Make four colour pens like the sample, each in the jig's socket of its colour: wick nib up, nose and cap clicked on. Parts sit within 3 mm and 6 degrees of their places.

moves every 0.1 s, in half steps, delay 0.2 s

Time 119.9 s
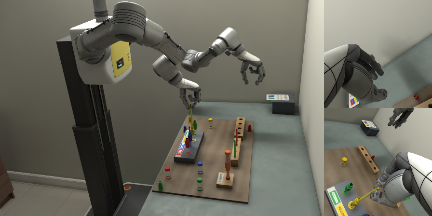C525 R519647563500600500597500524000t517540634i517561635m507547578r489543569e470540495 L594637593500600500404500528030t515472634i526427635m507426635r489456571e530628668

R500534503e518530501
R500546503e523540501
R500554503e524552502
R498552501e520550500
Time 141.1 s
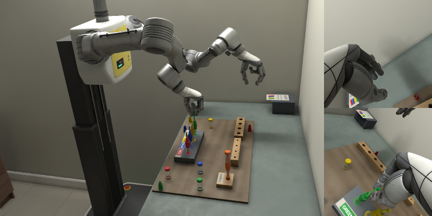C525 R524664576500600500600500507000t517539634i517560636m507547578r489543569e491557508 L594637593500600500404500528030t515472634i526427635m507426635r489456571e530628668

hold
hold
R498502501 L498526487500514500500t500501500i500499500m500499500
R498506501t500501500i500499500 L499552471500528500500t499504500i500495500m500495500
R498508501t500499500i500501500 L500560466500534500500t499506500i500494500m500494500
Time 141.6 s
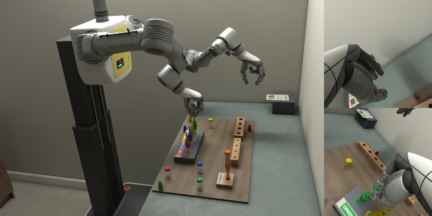C525 R524664576500600500600500507000t517539634i517560636m507547578r489543569e491557508 L594637592501600500404501530030t515472634i526426635m507426635r489456571e530628668

R498508501 L499560468500534500500
R498508501t500499500i500501500 L497558472497534500500
R497506502t500499500i500502500 L497554472497534500500
R497490502t499497500i499504500 L498550477497534500500
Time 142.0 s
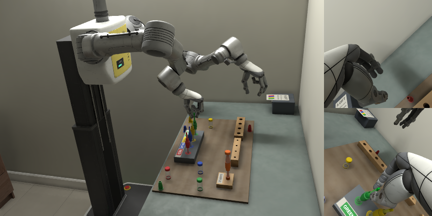C525 R524666576500600500600500507000t516538634i517561636m507547578r489543569e492559509 L594651585500600501415500552041t514478634i526421635m507421635r489456571e528631669

R497472502t499494500i499508500m500500501r500500501 L497548480497534500500
R494460499t499495500i499506500m500500502r500500502 L495548484500534500500
R490456493t500498500 L495546486500532500500
R471460474 L496540491497532500500
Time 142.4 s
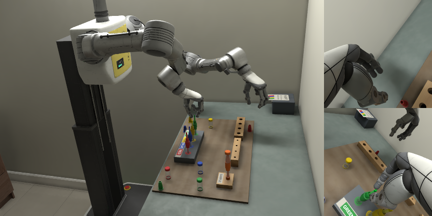C525 R523663576501600500600499507007t516533634i517566636m507547578r489543569e490555508 L594662580500600500431500572042t514478634i526420635m507420635r489456571e528631669

R450468452 L494538495497534500500
R437474437e430470445 L493536498500534500500
R429478430e418470441 L494532502500534500500
R428482429e406476440 L495528506499532498500
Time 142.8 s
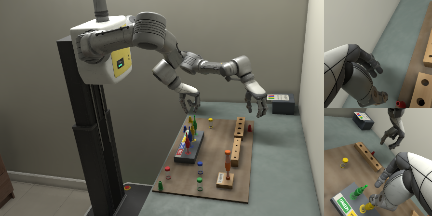C525 R516655568501600500600499507009t516533634i516568636m507547580r489543571e479548498 L594672578500600500452500588042t514478634i526420635m507420635r489456571e529630669

R430486435 L493526510500530500500
R449492453 L493518510498524501500
R470496472e447502472 L497508510498514501500
R480496483e455510476 L499506508500510500500
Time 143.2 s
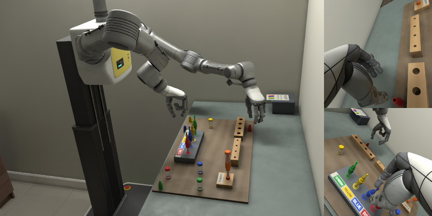C525 R501652553501600500600499507009t516533634i516568636m507547580r489543571e458544486 L593678579500600500474500597042t514478634i526420635m507420635r489456571e530629669

R479496485501500502500e439530468 L498506507500510500500
R478496484e415560455 L495504506500510500500
R476496480e400582454 L495502506500510500500
R473496477e394586463 L495502506500510500500
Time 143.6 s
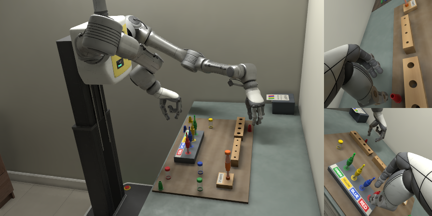C525 R497651548500600500600500507009t516533634i516568636m507547580r489543571e444551478 L593680580500600500482500598042t514478634i526420635m507420635r489456571e530628669

R475496476e393578472 L496504508500510500500
R475498476e407556484 L495504511500510500500
R475498476e421532493 L497504512498512501500
R473496477499500498500e436512500 L497504512498512501500
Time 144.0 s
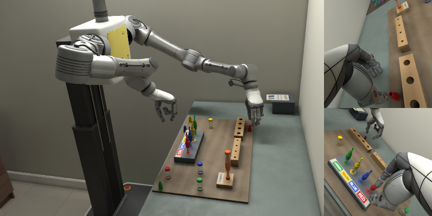C525 R491650542500600500600500507009t516533634i516568636m507547580r489543571e421567472 L592682581500600500490500600042t514478634i526420635m507420635r489456571e531627669

R472496476e444494504 L495504511500512500500
R458498463e431462511 L493504515500518500500
R440498445 L493504520500526500500
R430498435 L493500518500522500500
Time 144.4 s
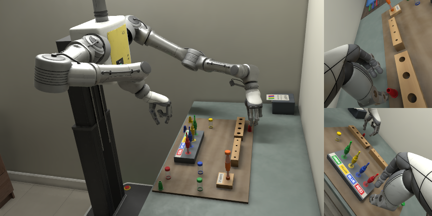C525 R486650536500600500600500507009t516533634i516568636m507547580r489543571e406564473 L591683583500600499500501600042t514478634i526420635m507420635r489456571e531626669

R433500435 L497498510
R446502450
R465504466
R483504483
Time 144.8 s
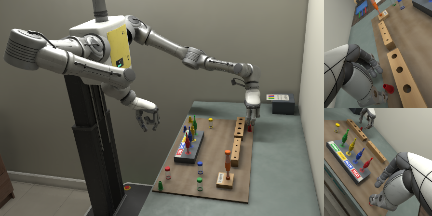C525 R471650522501600500600499507009t516533634i516568636m507547580r489543571e391544481 L591684585500600499512501599042t514478634i526420635m507420635r489456571e532624668

hold
R497498502 L497498502
hold
hold
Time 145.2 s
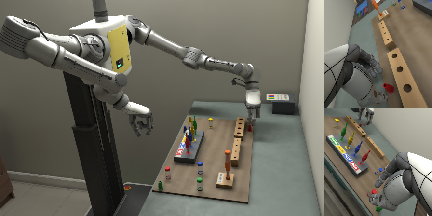C525 R468651518501600500600499507009t516533634i516568636m507547580r489543571e389541483 L591684585500600500512500599042t514478634i526420635m507420635r489456571e532624668

hold
hold
R499500506 L498498504
hold
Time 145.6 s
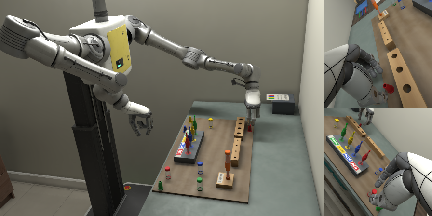C525 R468651518500600500600500507009t516533634i516568636m507547580r489543571e389541483 L591684585500600500512500599042t514478634i526420635m507420635r489456571e532624668

R498498504
hold
L500498503
L500502503t501495500i500502500m500503500
L497514502t501493500i500505500m500505500
